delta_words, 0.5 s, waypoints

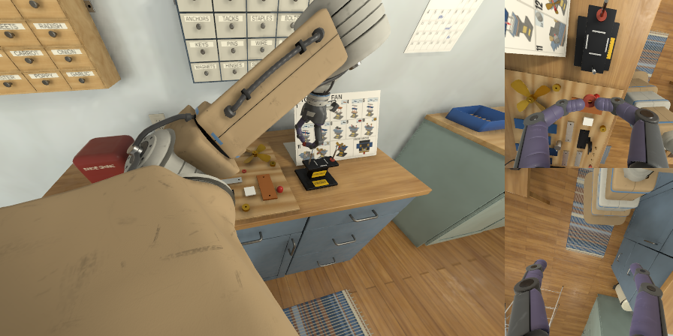R 327 265 -132, 0 100 0, -42 0 91, 126, tips 0 -74 146, 0 74 147. L 182 335 490, -2 100 1, 41 2 -91, 13, tips 0 16 130, 0 -13 130. Base. Head 65 42. Camera 520, 0 67 74, 100 0 0

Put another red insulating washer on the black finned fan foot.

R right 0 L right 29 down 9 away 4 tipnear 1 cw 11 tipright 1 close 13t500496498i500503498 B500500500
